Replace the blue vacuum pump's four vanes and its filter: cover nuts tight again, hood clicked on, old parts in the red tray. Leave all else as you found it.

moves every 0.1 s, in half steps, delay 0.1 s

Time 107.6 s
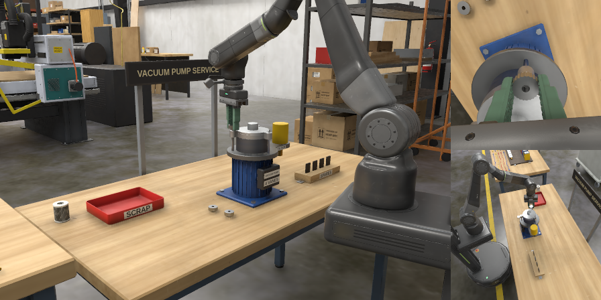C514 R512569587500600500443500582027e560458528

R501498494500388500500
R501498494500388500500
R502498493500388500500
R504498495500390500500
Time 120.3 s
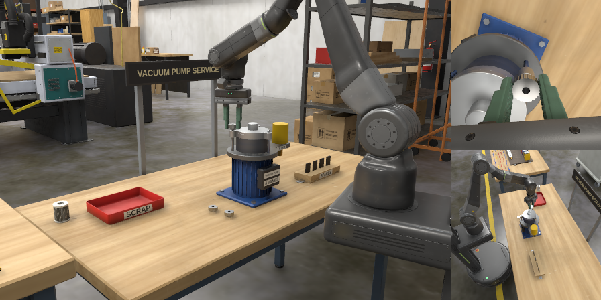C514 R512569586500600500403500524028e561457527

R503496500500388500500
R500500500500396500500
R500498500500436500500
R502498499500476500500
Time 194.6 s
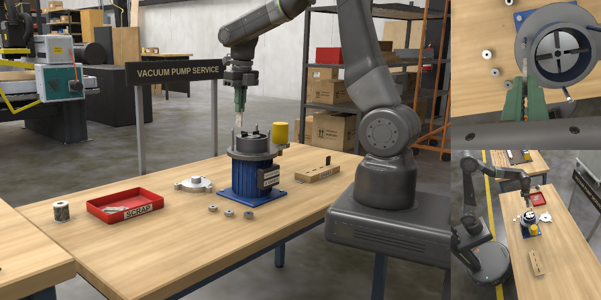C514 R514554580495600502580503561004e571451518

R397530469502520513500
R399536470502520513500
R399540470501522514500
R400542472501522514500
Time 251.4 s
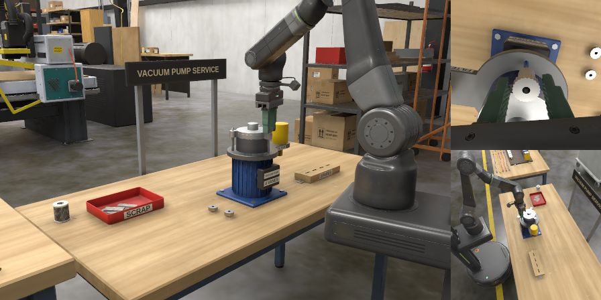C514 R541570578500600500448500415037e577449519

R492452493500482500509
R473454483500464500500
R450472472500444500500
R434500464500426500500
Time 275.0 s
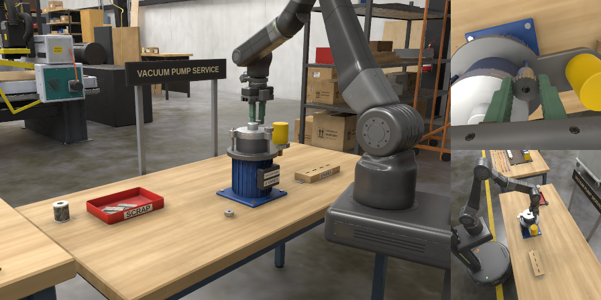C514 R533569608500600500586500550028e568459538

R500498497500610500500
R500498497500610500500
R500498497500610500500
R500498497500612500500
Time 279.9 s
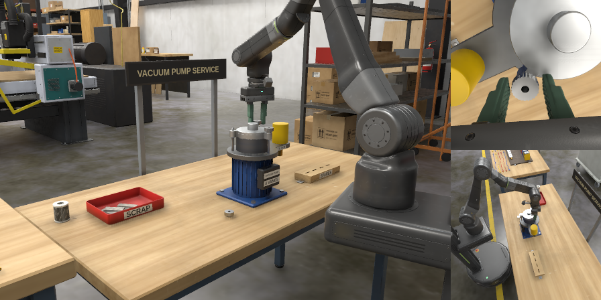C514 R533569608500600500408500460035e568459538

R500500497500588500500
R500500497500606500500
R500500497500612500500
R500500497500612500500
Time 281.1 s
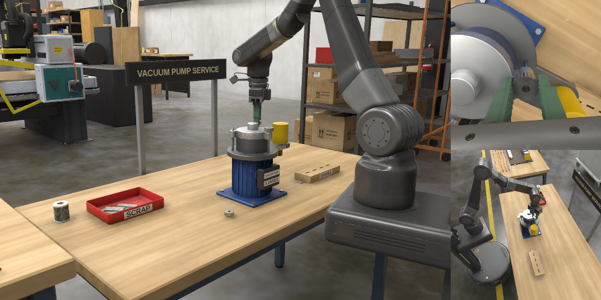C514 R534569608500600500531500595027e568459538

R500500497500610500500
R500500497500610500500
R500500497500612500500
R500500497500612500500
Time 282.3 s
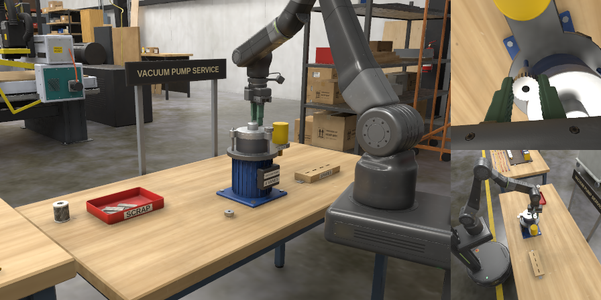C514 R533569608500600500533500406027e568459538

R500500497500610500500
R500500497500610500500
R500500497500604500510
R500500497500566500500
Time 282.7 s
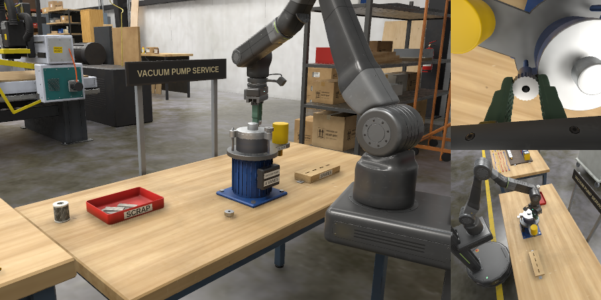C514 R533569608500600500454500411027e568459538

R500500497500524500500
hold
hold
hold
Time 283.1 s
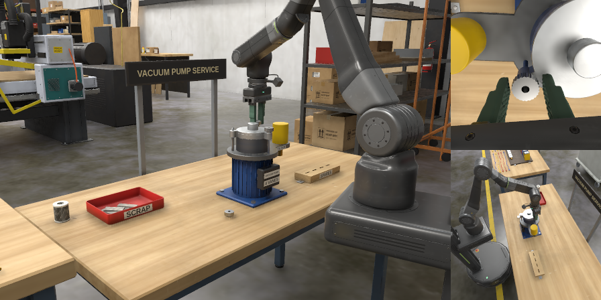C514 R533570608500600500437500422037e568459538

hold
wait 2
R499472496500494500500
R496448488500482500509
R488442460500462500500
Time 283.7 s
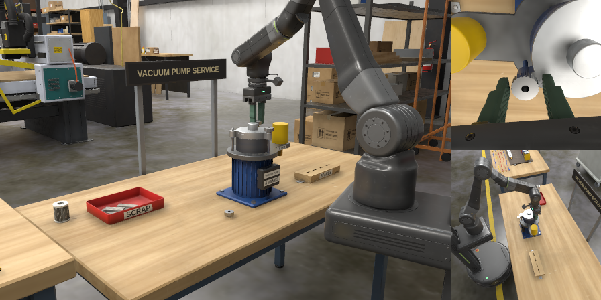C514 R533568607500600500439500421037e568459538

R475450432500440500500
R465468412500424500500
R463490403500414500500
R464508405500410500500
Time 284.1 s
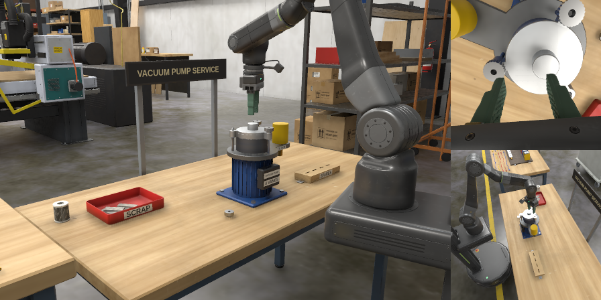C514 R528558595500600500476500403046e571453527

R466520411498408501500
R469530418498408501500
R471536424500408500500
R473542430500408500500
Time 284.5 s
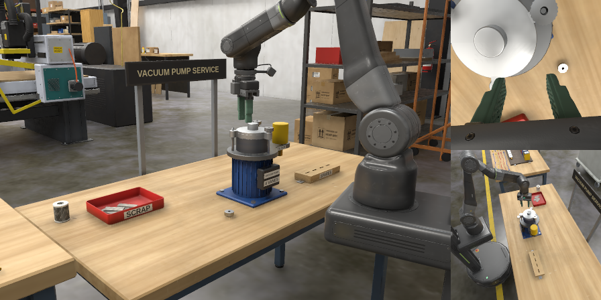C514 R520562576500600500543500410046e570451518

R476548433498408501500
R478556439497410500500
R480560443500410500500
R482566449500408500500
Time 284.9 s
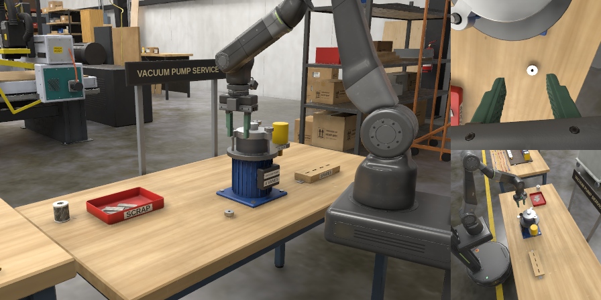C514 R514572561500600500591500458046e565452515

R484570455498408501500
R485576459498408501500
R487582462500408500500
R489590468500408500500
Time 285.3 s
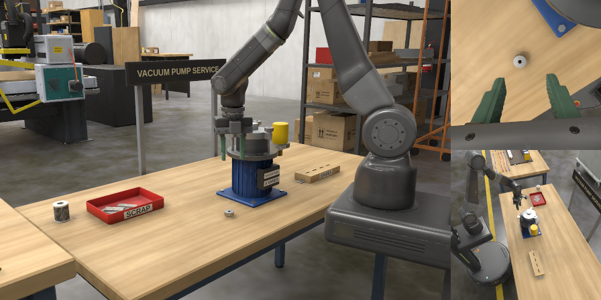C514 R510588551500600500597500525046e554457514

R491596474498410501500
R494600482498416501500
R498594487500426500500
R500570493500448500500
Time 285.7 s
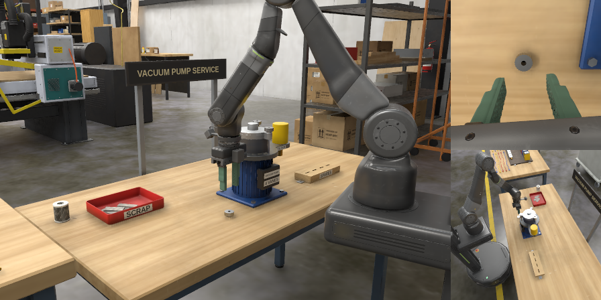C514 R508609546500600500560500580046e539468517

R500542497501470502500
R502524499501482502500
R502518499500488500500
hold
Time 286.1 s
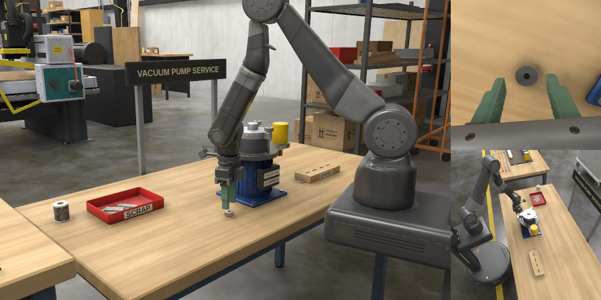C514 R508621545500600500535500594046e530476519

hold
hold
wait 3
R503500500
R504500502
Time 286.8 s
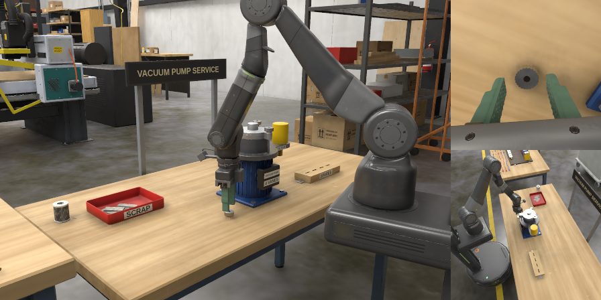C514 R508622545501600500533500594046e529477520

hold
hold
hold
R500512500
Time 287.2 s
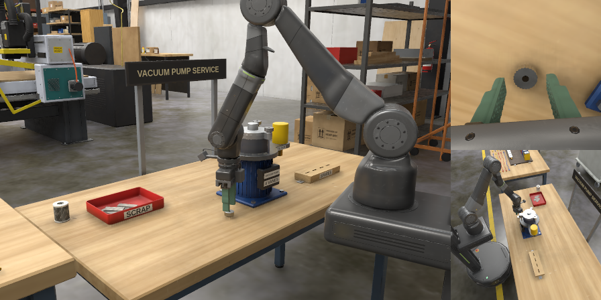C514 R508622545501600500533500594046e529477520

R501526502500500503500
R503530500
R504526499
R502514499
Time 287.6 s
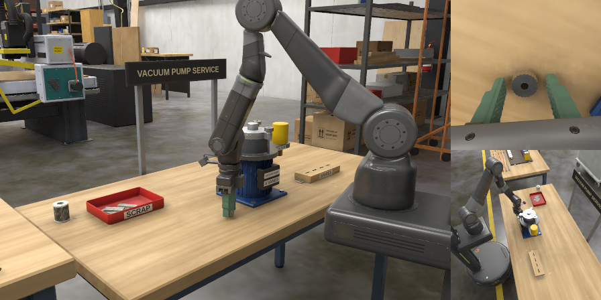C514 R508627545500600500533500594046e527480521

hold
hold
R502500499500500500473
hold
hold
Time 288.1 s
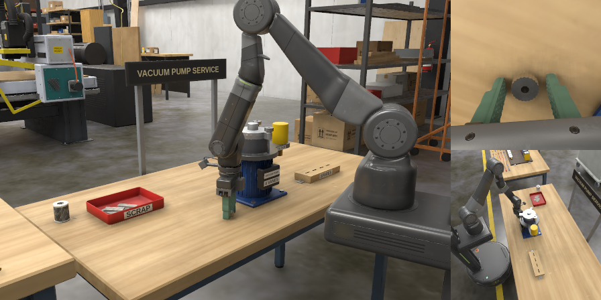C514 R508629545500600500533500594046e525482522

hold
hold
hold
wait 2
R500472500500490500500
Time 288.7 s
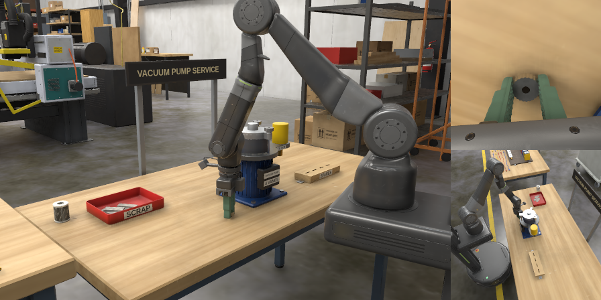C514 R508629545500600500533500594027e525482522

R501444502500478500500
R502416503500456500500
R502400506500434500500
R503392510500420500500
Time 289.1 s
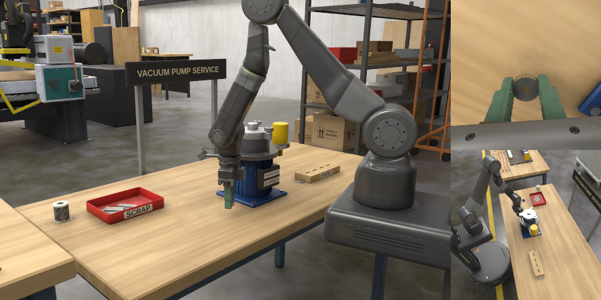C514 R508618545500600500516500599027e532474519

R503392515500412500500
R503398520500408500500
R503404525500408500500
R504410529500408500500
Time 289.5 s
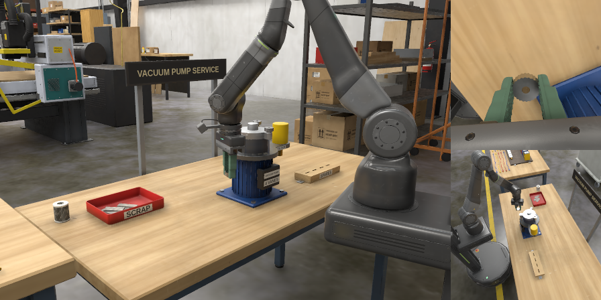C514 R508595549499600499454500589027e549460515

R503412535500408500500
R505416544502408499500
R506420552502408499500
R506426562500408500500
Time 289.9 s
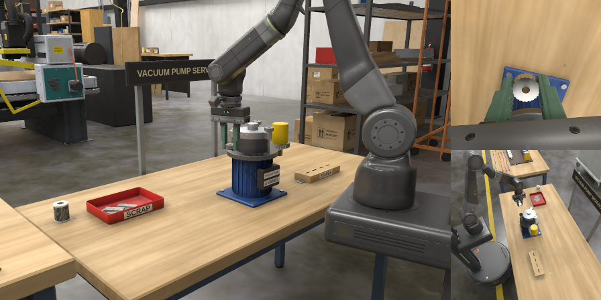C514 R509576556500600499408500539027e561454514

R507432574500408500500
R508446588500410500500
R508464596500416500500
R509494583500434500500
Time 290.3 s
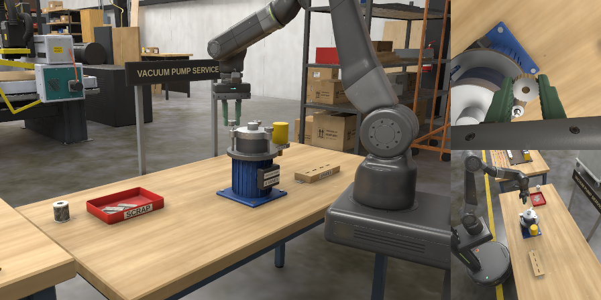C514 R510562573500600500404500472027e565453518

R508518561500452500500
R504532532501474502500
R502530509
R502518496
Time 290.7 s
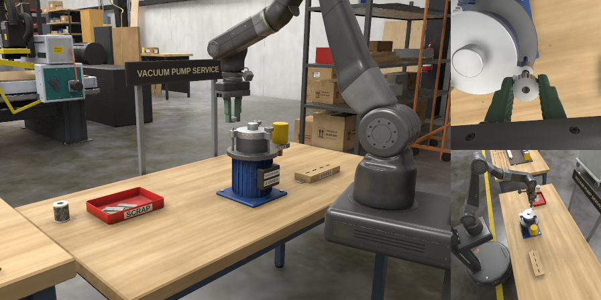C514 R512564587500600499421500439027e562457526

R500506497502500499500
R500500497
R500498497500500500500
hold
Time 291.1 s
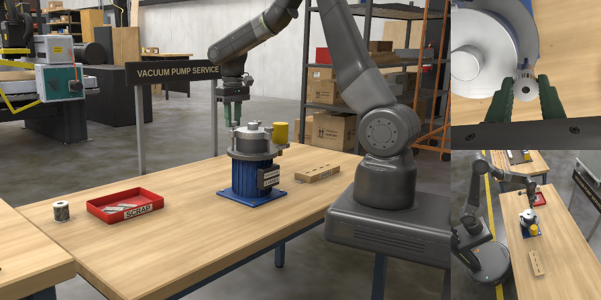C514 R512567587501600500421501439027e561457527

R502500499
R500504500
R500506500500506500500
R502508499500516500500
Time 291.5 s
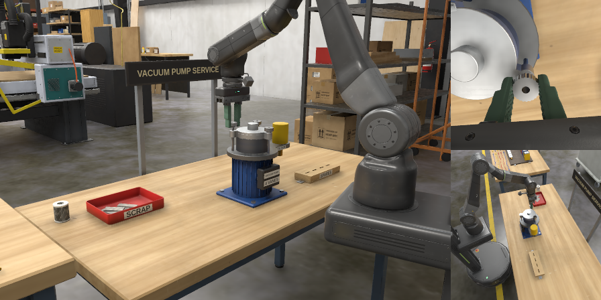C514 R511567587501600500421500439027e561457527

R502506499501538502500
R502504499501564502500
R502500499500586500500
R500500500500600500500
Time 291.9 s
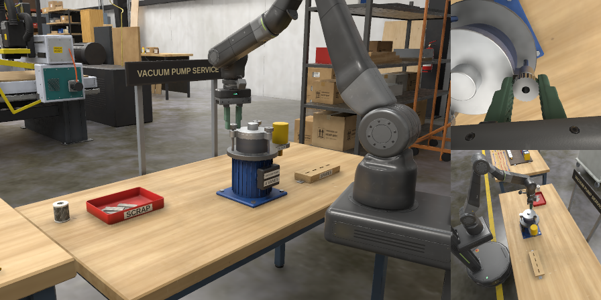C514 R512569587500600500404500471027e560458527

R500500500500604500500
R500500500500604500500
R500500500500604500500
R500500500500606500500
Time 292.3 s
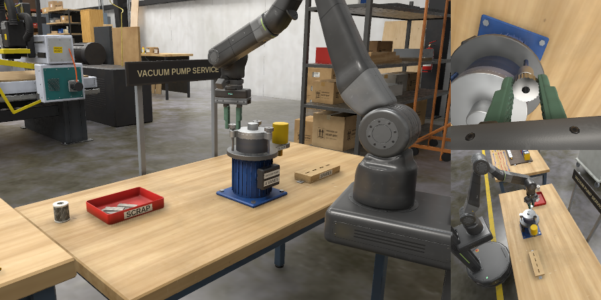C514 R512569587500600500411500546027e560458528

R500500500500606500500
R500500500500604500500
R500500500500604500500
R500500500500604500500
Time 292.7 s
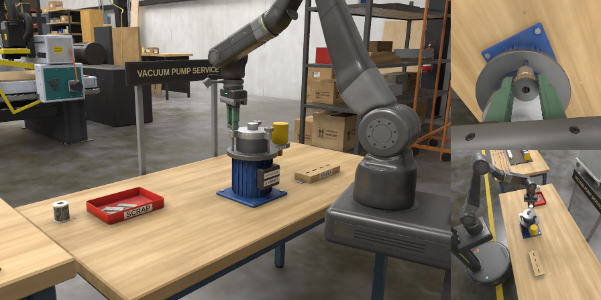C514 R512569587500600500470500595027e560458528

R500500500500604500500
R500500500500604500500
R500500500500606500500
R500500500500606500500
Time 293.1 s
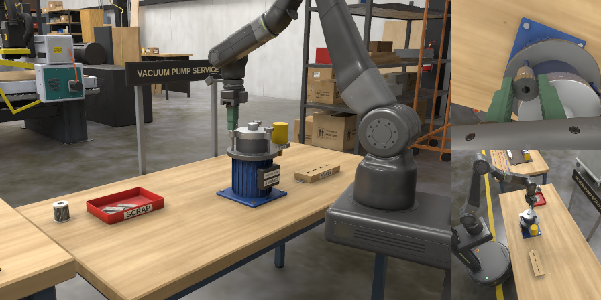C514 R512569587500600500546500589027e560458528

R500500500500604500500
R500500500500604500500
R500500500500604500500
R500500500500604500500
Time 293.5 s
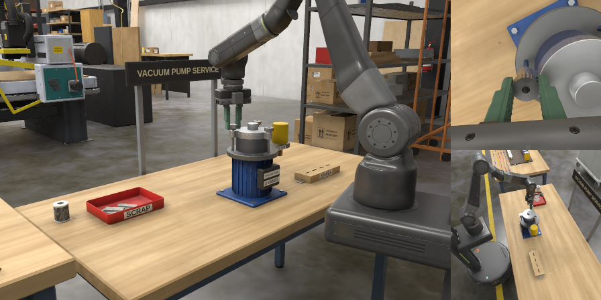C514 R512569587500600500595500530027e560458528

R500500500500604500500
R500500500500604500500
R500500500500606500500
R500500500500606500500
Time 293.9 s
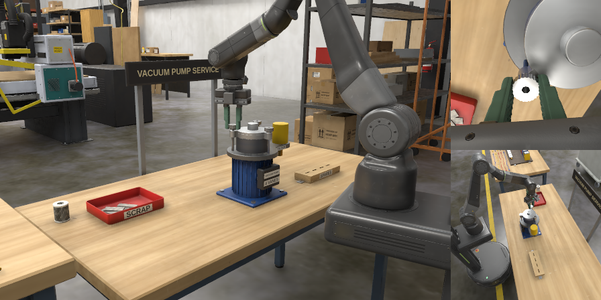C514 R512569587500600500589500455027e560458528

R500500500500604500500
R500500500500604500500
R500500500500604500500
R500500500500604500500
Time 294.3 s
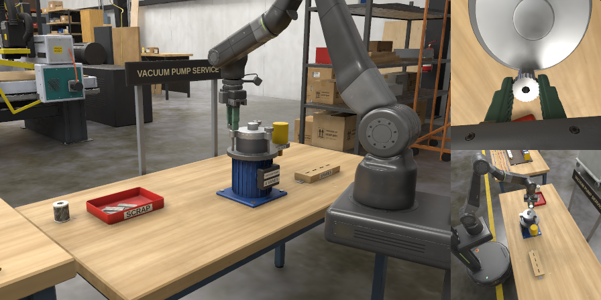C514 R512569587500600500531500405027e560458528

R499500498500604500500
R499500498500598500500
R500500500500562500500
R500500500500522500500
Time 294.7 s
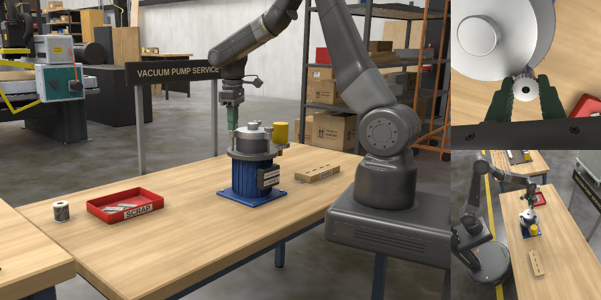C514 R512569587500600500460500408027e560458528

hold
hold
R502498499500500500500
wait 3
R502500499500500500510
R499500498500502500500
R499500498500500500500
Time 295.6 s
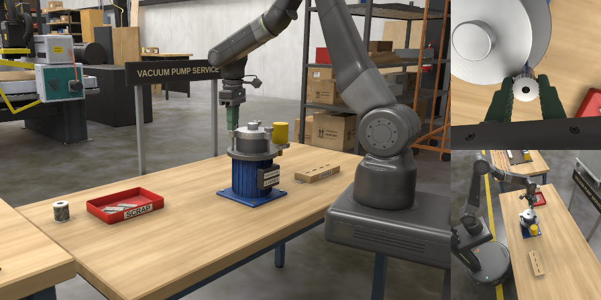C514 R512569587500600500456500410027e560458528

R499500498500490500500
R502500499500452500500
R503500498500412500500
R503498498500392500500
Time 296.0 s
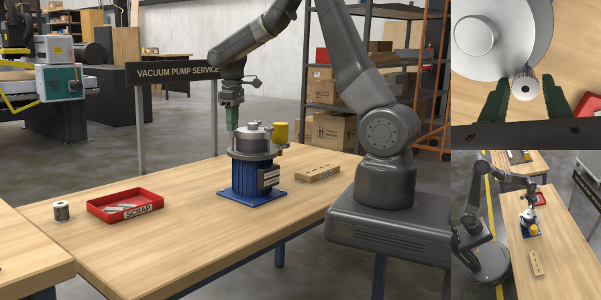C514 R511569587500600500470500405037e560458528

R502498499500390500500
R502498499500390500500
R502498499500390500500
R502498499500388500500
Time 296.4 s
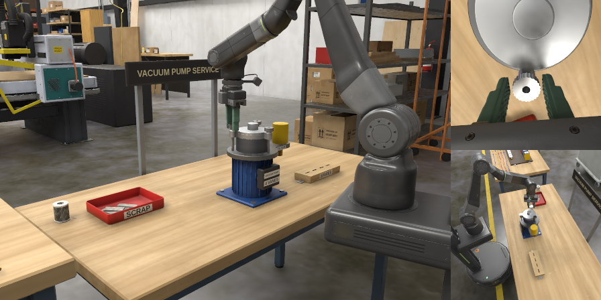C514 R511569587500600500548500413037e560458528

R502498499500388500500
R502498499500390500500
R502498499500390500500
R503498498500388500500
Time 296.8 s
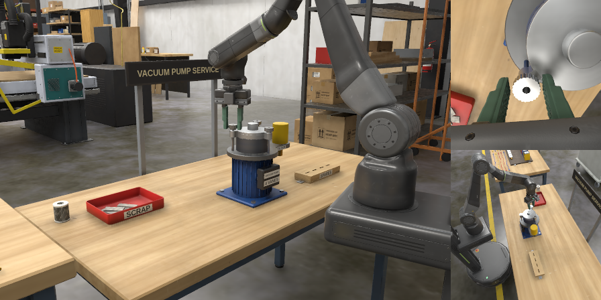C514 R511569587500600501597500477037e560458527

R502500496500388500500
R500500497500390500500
R500498500500390500500
R502498499500390500500
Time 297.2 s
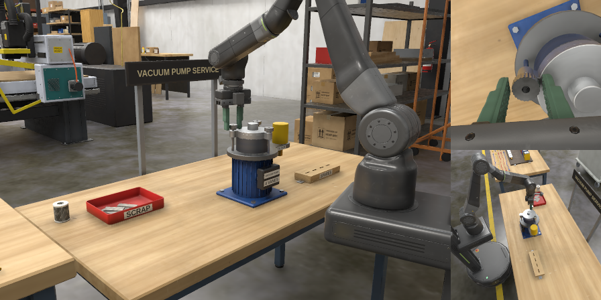C514 R512569586500600500583500556037e560458527

R502498499500388500500
R502498499500388500500
R502498499500390500500
R502498496500390500500
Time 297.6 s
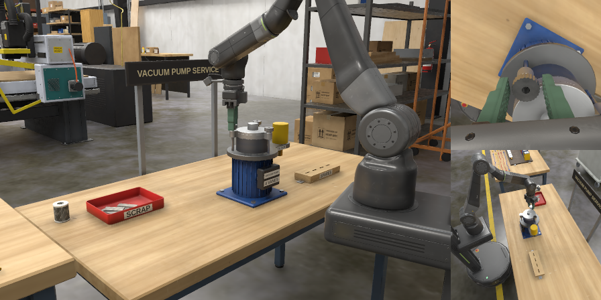C514 R512569587499600500514500599037e560458528

R500498497500388500500
R502498499500388500500
R502500499500390500500
R502500499500390500500
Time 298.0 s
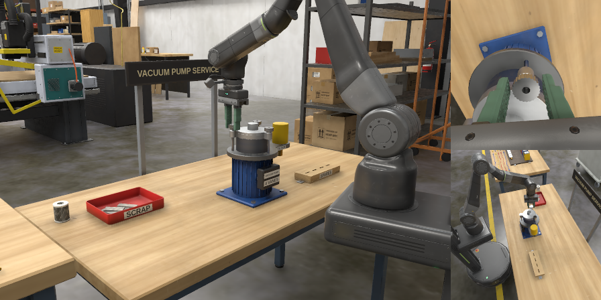C514 R512569586500600499436500577037e560458528

R502498499501390502500
R502498499501390502500
R503498498500388500500
R503498498500388500500
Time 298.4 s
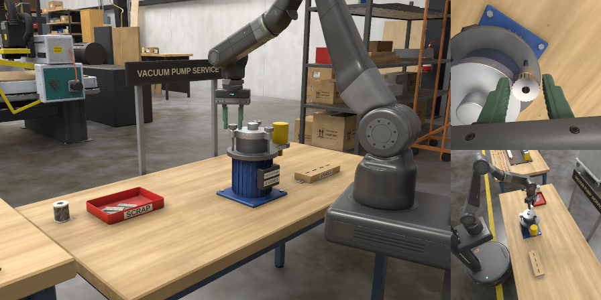C514 R512569587500600500400500506037e560458528

R502498499500398500482
R502498499500438500500
R500498497500486500500
R500498497501544502500
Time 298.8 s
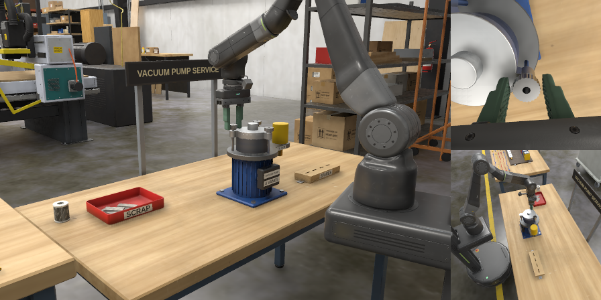C514 R512569586500600500419500441031e560458528

R502498499501590502500
R502498499500608500500
R502498499500610500500
R502498499500610500500
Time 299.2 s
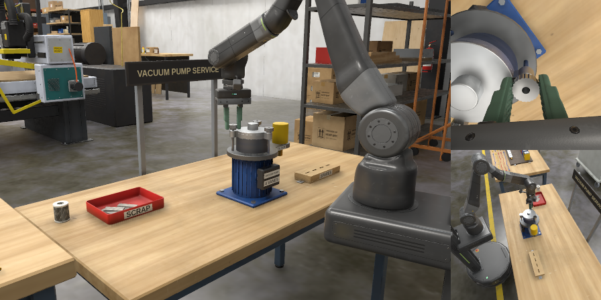C514 R512569586500600500400500490029e560458527

R502498499500612500500
R503498498500612500500
R503500498500610500500
R503500498500610500500
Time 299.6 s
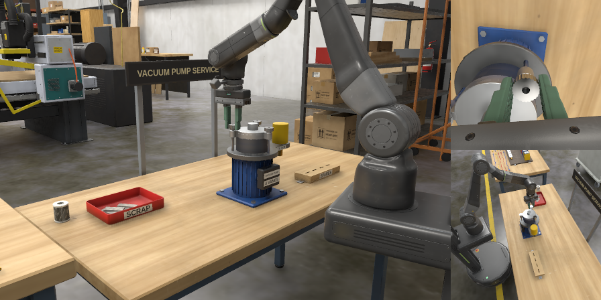C514 R511569586500600500426500567029e560458527

R503500498500610500500
R503500498500610500500
R503500498500612500500
R503500498500612500500
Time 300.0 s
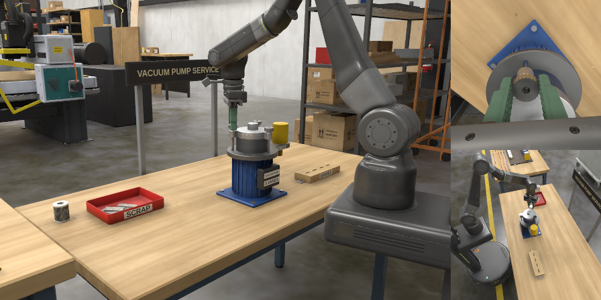C514 R511569587500600500498500600029e560458527

R503500498500610500500
R503500498500610500500
R503500498500610500500
R503500498500610500500
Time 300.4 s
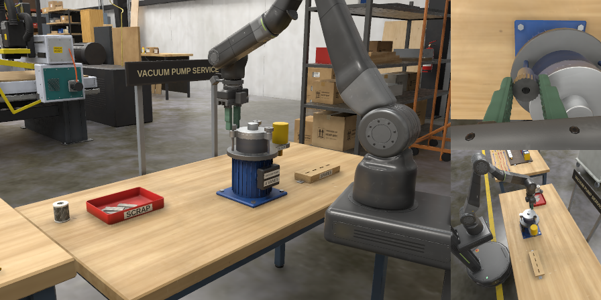C514 R511569587500600500573500569029e560458527

R503500498500612500500
R502500496500612500500
R502500496500610500500
R502500496500610500500
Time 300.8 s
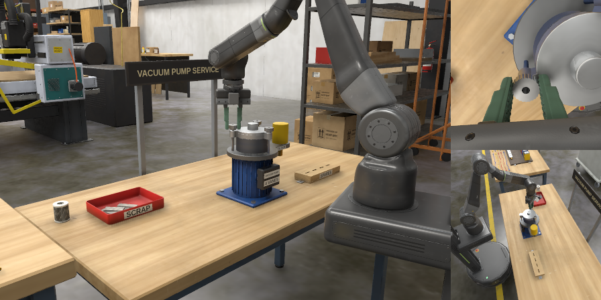C514 R512569587500600500600500493029e560458527

R502500496499610498500
R502500496500610500500
R502500496500612500500
R502500496500612500500
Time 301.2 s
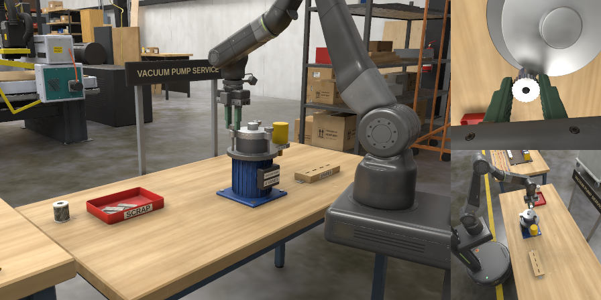C514 R512569587500600500563500422029e560458527

R502500496500610500500
R500500497500610500500
R500500497500604500510
R500500497500564500508
